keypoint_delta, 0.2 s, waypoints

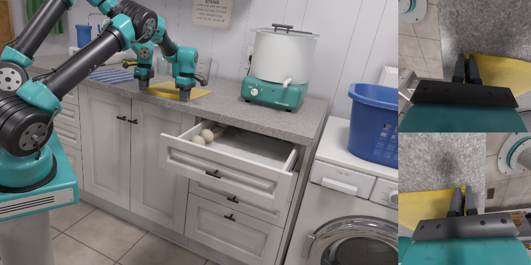R -27 399 1331, 0 100 0, -47 0 -88, 7. L -233 400 1442, 0 100 0, 47 0 88, 7. Camera 1325, 4 39 92, 99 -10 0

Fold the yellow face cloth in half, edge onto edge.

R500503500502500503497500495 L500502500501500503496500495
